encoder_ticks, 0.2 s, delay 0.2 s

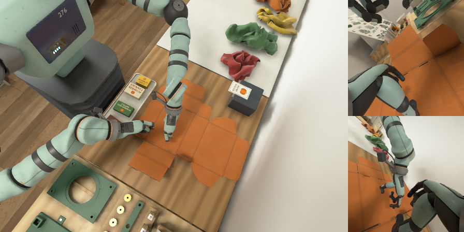R joints 43 62 -48 130 52 -57 56, 445 -112 137, 24 20 -95, 73 61 31, 29, tips 14 11 90, 13 68 92, 5 37 62. L joints 76 31 -83 81 87 -43 15, 509 -38 33, 0 0 -100, -43 90 0, 33, tips 12 -9 92, 12 -71 96, 6 -37 62. Torso joints 292. Base. Camera 607 -256 780, -14 36 -92, 88 48 6
2540,2748,1499,3522,2641,1394,2690,29,14,11,90,13,68,92,5,37,62,2911,2396,1105,2968,3039,1559,2216,33,12,-9,92,12,-71,96,6,-37,62,292,0,0,2048

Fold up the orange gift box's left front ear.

2700,2657,1394,3377,2839,1359,2541,29,13,11,90,14,68,91,5,37,62,2870,2623,1114,3227,2968,1625,2252,27,13,-13,93,13,-66,93,5,-37,62,291,0,0,2048
